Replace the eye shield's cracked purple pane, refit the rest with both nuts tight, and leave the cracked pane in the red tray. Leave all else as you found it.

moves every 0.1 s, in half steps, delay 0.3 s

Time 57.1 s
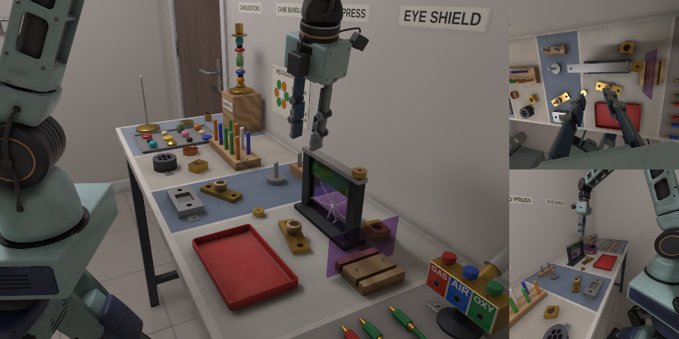C524 R526559422496598520556518419042e441471402

R550538471486528499500
R520546488494512498500
R505542497
R500534500
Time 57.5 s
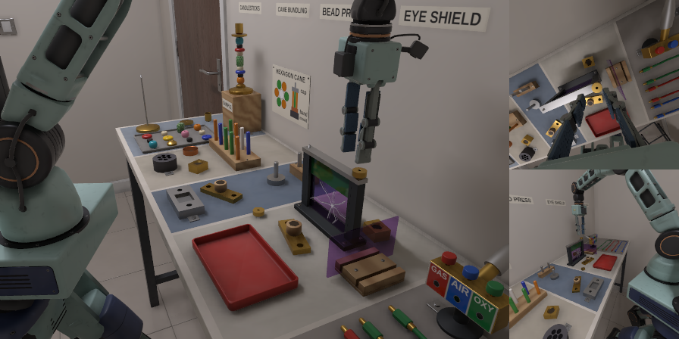C524 R546562411499600502524502403042e458481407

hold
R500506500
hold
hold
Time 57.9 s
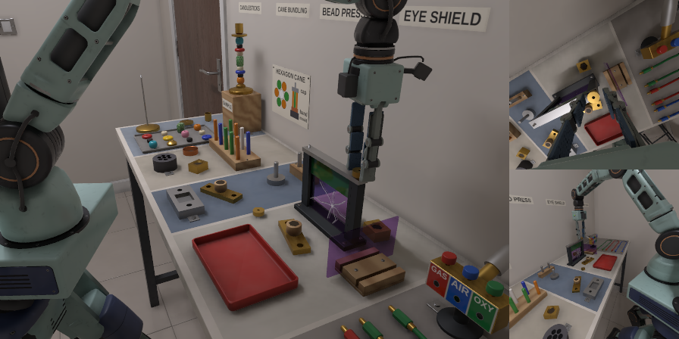C524 R547570410500600500521500402042e461484408

hold
R499500502500498500460
R500500503500498500460
R500500503500498500460
R499500502500496500500
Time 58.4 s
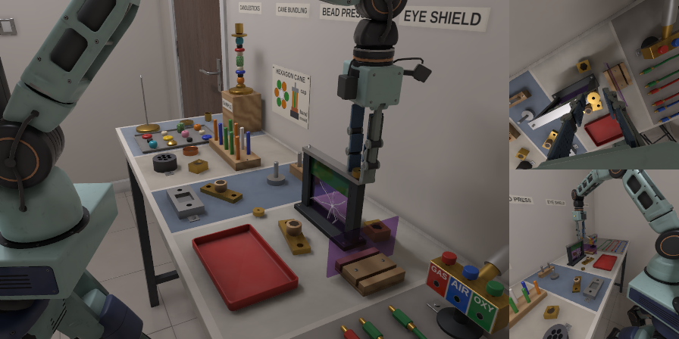C524 R547570410500600500521500402042e461484408

R500500500500486500500
R500500500500474500500
R500500500500460500500
R500500500500444500500
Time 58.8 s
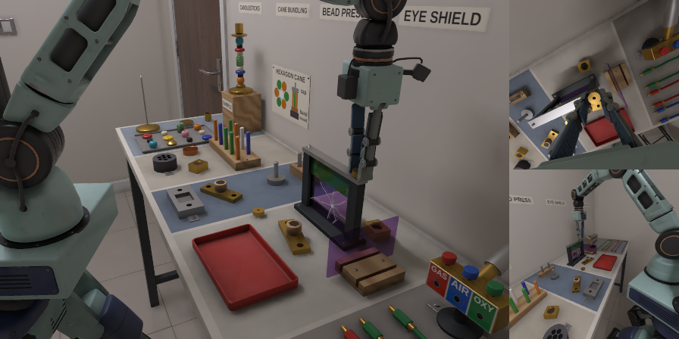C524 R547570410500600500524500403025e460484408

R500500500500418500500
R500500500500398500500
R500500500500388500500
R500500500500386500500e503500471
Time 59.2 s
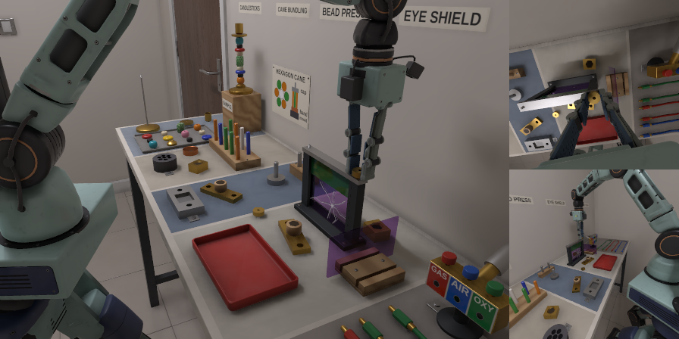C524 R547570410500600500557500418025e461484407

R500500500500384500500
R500500500503384500500
R501500498503386500500
R501500498500384500500
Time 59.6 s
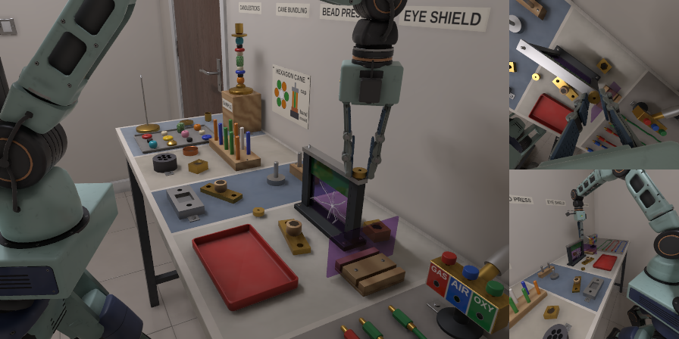C524 R547570410500600500599500487025e461484402

R501500498500384500500
R501500498501386498500
R503500500501384498500
R502500501501386498500
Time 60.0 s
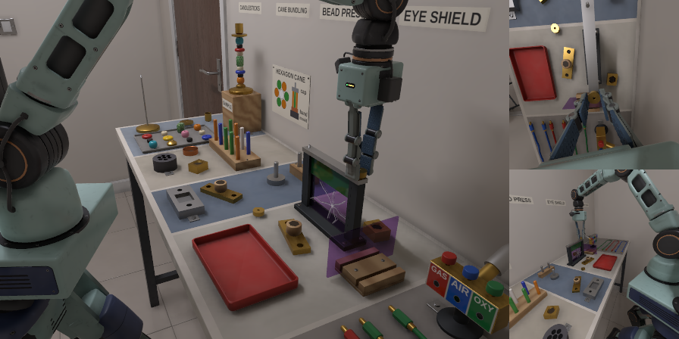C524 R547570410500600500574500567025e462484397

R502500501501384498500
R502500501501384498500
R502500501500386500500e507508469
R502500501500386500500
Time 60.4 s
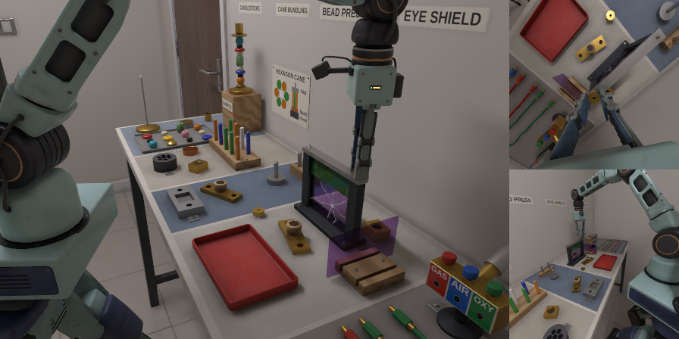C524 R546570410500600500497500600025e462485393

R502500501503384500500
R502500501503384500500
R502500501501384498500
R502500501500384500500
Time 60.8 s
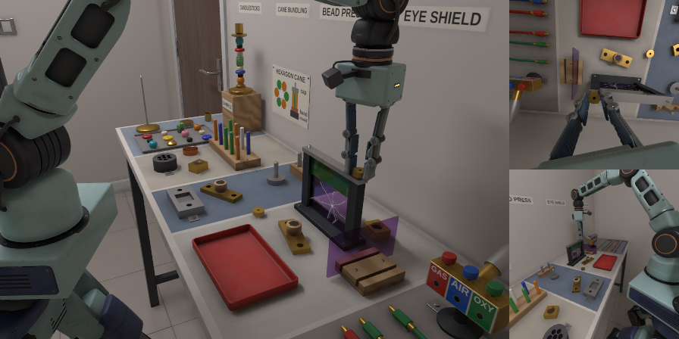C524 R547570410500600500422500562025e463486387

R502500501500384500500
R500500503501386498500
R500500503501384498500
R499500502501384498500
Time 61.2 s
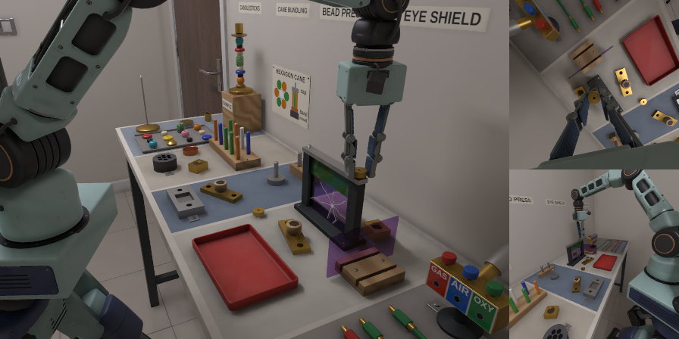C524 R547570410500600500402500481025e465488382

R499500502503384500500e510520469
R499500502502384501500
R499500502502384501500
R500500500503394500500
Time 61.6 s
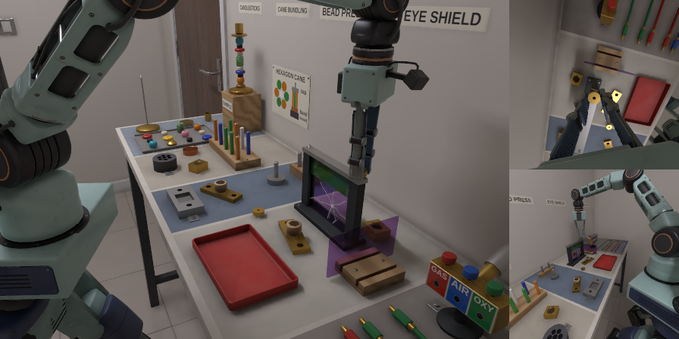C524 R547570410500600500450500413025e466490377

R500500500503432500500
hold
R500502500500496500500
hold
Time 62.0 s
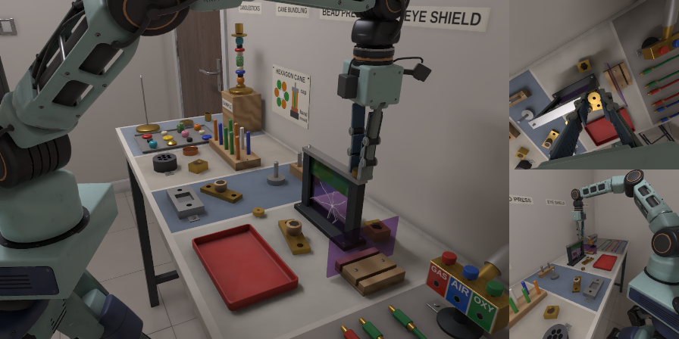C524 R547570410500600500528500404025e468495372

hold
R500502500500506500510
R500502500500518500500
R500500500500556500500
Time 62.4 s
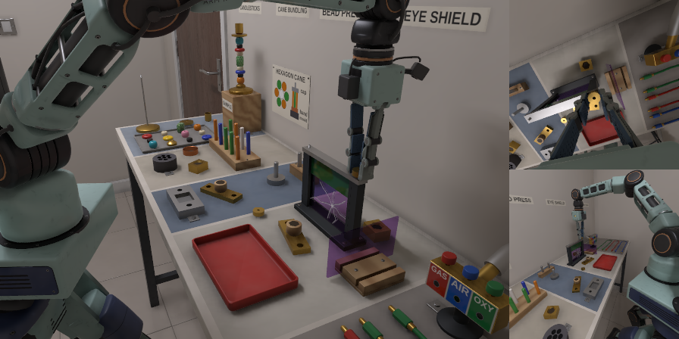C524 R547570410500600500533500405025e468495372

R500498500500596500500
R500498500500614500500e493484518
R500500500500620500500
R500502500500620500500
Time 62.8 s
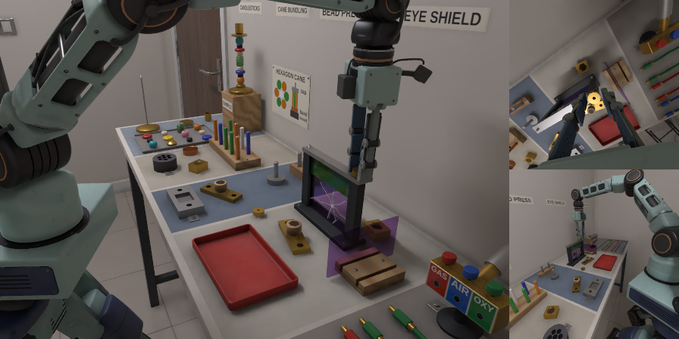C524 R547570410500600500504500400035e468494373

R500500500500618500500
R500498500499620502500
R500498500500618500500
R500500500500618500500
